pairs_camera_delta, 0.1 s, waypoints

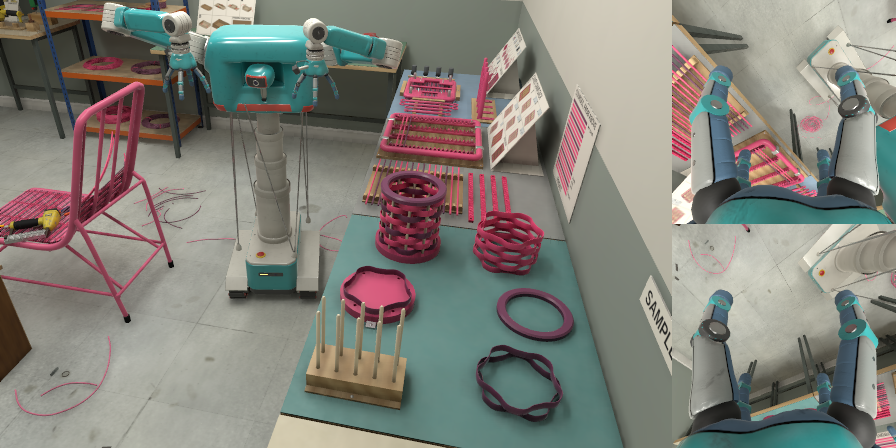R -508 -456 1749, -2 84 54, 100 1 2, 126, tips 0 -73 123, 72 0 123, 0 72 123, -72 0 123. L -70 -440 1765, -2 84 54, -100 -1 -2, 126, tips 0 73 123, 73 0 123, 0 -73 123, -73 0 123. Base. Camera 880, 2 -84 -54

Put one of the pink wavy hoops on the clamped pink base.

R: position x=+0 y=+1 z=-2 | L: position x=+0 y=+0 z=+0 | base forward=+106 left=+0 turn_left=-0.2
